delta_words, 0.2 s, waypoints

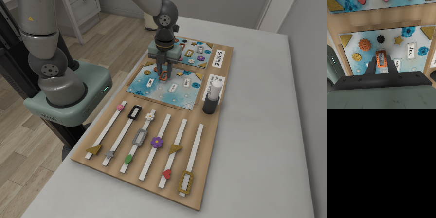R 10 456 547, 1 100 0, 94 0 -34, 29. Camera 503, 1 78 63, 100 -1 0

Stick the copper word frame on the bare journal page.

R down 9 tipaway 0 close 6
